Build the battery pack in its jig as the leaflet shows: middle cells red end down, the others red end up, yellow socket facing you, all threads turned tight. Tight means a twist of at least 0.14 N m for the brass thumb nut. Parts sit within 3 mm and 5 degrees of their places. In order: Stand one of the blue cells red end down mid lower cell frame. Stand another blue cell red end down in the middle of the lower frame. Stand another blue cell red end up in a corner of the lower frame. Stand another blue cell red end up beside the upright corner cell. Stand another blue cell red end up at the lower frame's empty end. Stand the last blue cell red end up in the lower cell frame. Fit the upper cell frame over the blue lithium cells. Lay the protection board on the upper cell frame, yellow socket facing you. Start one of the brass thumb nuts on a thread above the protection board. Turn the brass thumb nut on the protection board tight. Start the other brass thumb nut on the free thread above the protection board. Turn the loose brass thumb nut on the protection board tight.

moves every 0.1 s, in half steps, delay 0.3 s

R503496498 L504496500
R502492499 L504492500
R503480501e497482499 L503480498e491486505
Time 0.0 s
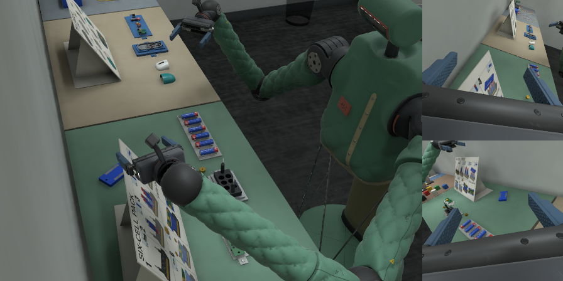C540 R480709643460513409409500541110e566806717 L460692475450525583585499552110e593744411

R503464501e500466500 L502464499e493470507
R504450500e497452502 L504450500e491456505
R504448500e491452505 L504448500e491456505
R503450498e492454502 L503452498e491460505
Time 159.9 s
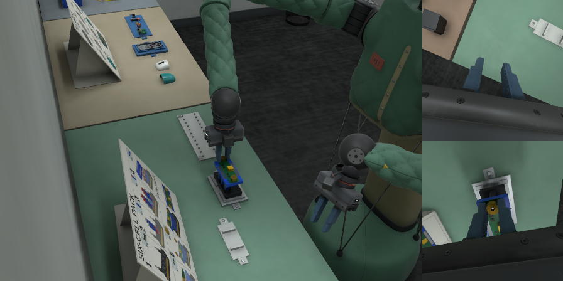C540 R513755535500600500594500533018e512650653 L572735451468591472447507584030e707693421

R501496502500444500500
R501496502500404500500
R502498503500390500500e491534496
R501498502500392500500
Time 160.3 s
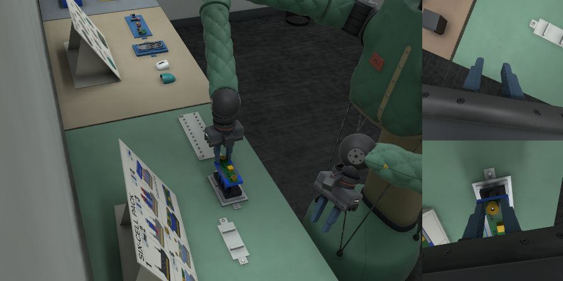C540 R513755535500600500591500542027e512651653 L572735451468591472447507584030e707693421

R501496502500388500500
R501498502500390500500e492532495
R502496503498390501500
R502496503498388501500e494528494
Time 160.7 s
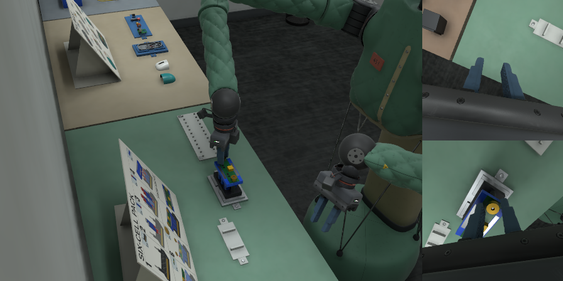C540 R513755535500600500530500595027e510656654 L572735451468591472447507584030e707692421

R501498502500388500500
R501498502500392500500
R501498502500394500500e496524493
R499498503500394500500
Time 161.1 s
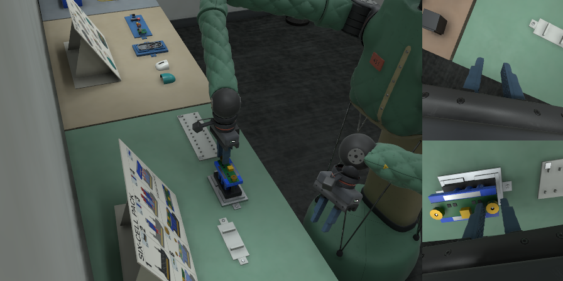C540 R513755535500600500448500586027e509661656 L572735451468591472447507584030e707693421

R501496502500394500500
R502498503500392500500e496522493
R500498504500396500500
R499498503500394500500
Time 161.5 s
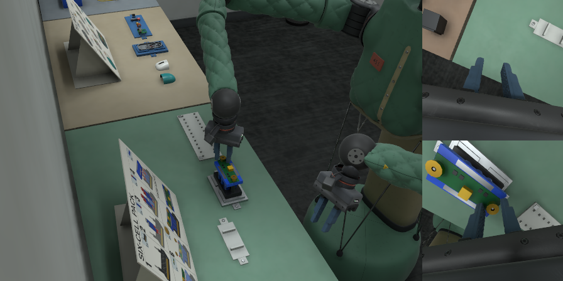C540 R513755535500600500402500521027e508665657 L572735451468591472447507584030e707693421

R501498502499396498500e497522495
R501496502499396498500
R502496503500392500500
R502498503500394500500e498518492
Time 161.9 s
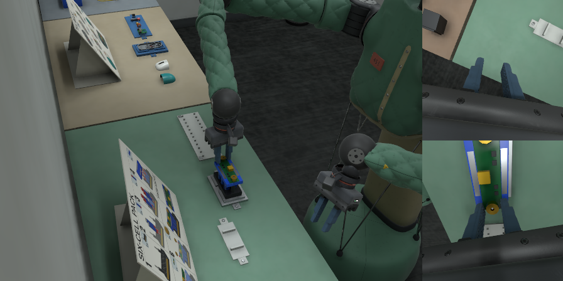C540 R513755535500600500412500452027e507668658 L572735451468591472447507584030e707692421

R501498502500394500500
R501496502498394501500
R501498502500394500500e498518489
R499498503500396500500
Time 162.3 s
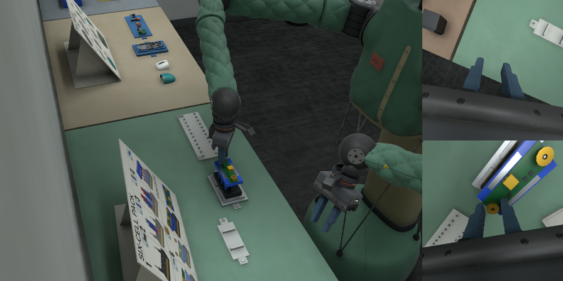C540 R513755535500600500482500402027e507671659 L572735451468591472447507584030e707693421

R501496502500396500500
R502498503500394500500e499516494
R502498503500414500500
R501496502500456500500
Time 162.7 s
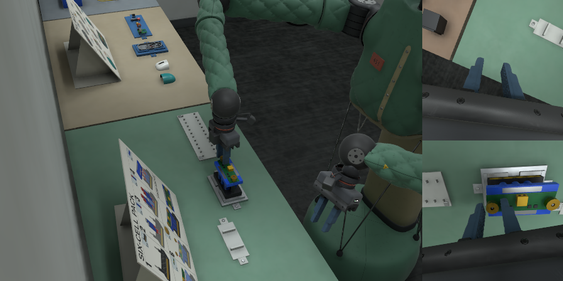C540 R513755535500600500559500419027e507673659 L572735451468591472447507584030e707692421

R501496502500488500500
hold
hold
R501498502500500500473
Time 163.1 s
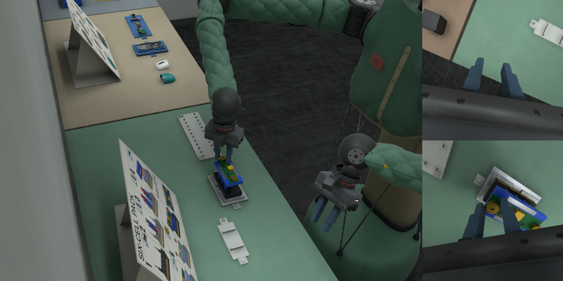C540 R513755535500600500590500457027e507675659 L572735451468591472447507584030e707693421

hold
hold
hold
R500498504498520501500
R500498504498562501500
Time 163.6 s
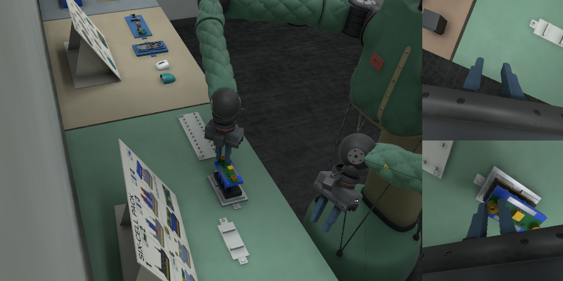C540 R513755535500600500590500457018e507675659 L572735451468591472447507584030e707693421

R499498503500592500500e501496483
R501498502500602500500
R502498503500604500500
R502498503500602500500e501498490
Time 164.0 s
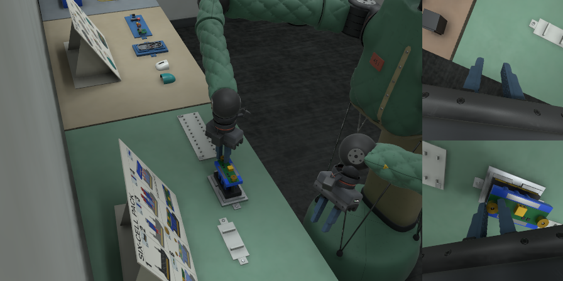C540 R513755535500600500573500432018e507675660 L572735451468591472447507584030e707693421

R499500503500602500500
R499500503500602500500
R500500504500602500500e501496490
R500500504500600500500
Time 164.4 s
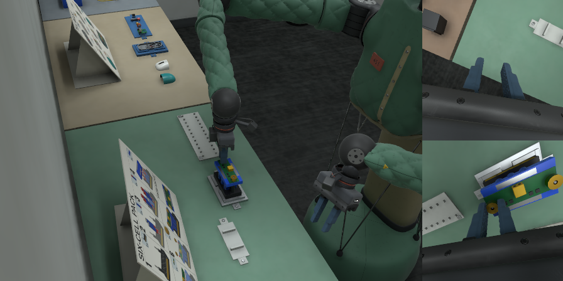C540 R513755535500600500504500400018e507672659 L572735451468591472447507584030e707693421

R501500502500602500500
R501500502500602500500e502494487
R501500502500602500500
R502500503500604500500
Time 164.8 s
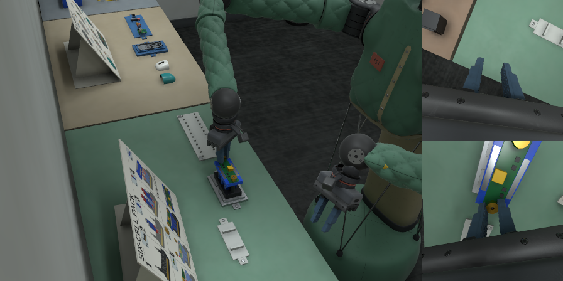C540 R513755535500600500439500421018e507670659 L572735451468591472447507584030e707693421

R502500503500602500500e502494487
R501500502500604500500
R501500502500602500500
R501500502500602500500e502494485
